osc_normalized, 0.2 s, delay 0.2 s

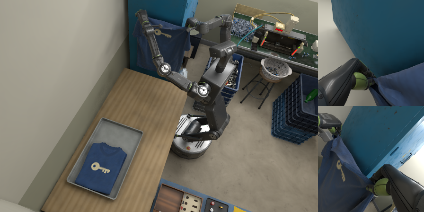R 396 -85 1443, 35 -23 -91, 77 -48 42, 0, tips 15 41 125, 22 53 126, 3 47 125, -12 47 121, -28 49 109. L 742 31 1445, 68 -45 -57, -47 32 -82, 0, tips 12 -43 124, 22 -49 125, 3 -52 126, -12 -47 122, -28 -48 109. Base. Camera -154 1213 2490, 25 -48 -84, -81 -58 9

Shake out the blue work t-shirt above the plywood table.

[0.004, -0.013, -0.002, 0.000, 0.000, 0.000, 1.00, 0.000, 0.000, 0.000, 0.000, 0.000, 0.000, 0.000, 0.000, 0.000, 0.000, 0.000, 0.000, 0.000, 0.000, 0.000, 0.004, -0.015, -0.001, 0.000, 0.000, 0.000, 1.00, 0.000, 0.000, 0.000, 0.000, 0.000, 0.000, 0.000, 0.000, 0.000, 0.000, 0.000, 0.000, 0.000, 0.000, 0.000, 0.000, 0.002, 0.000]
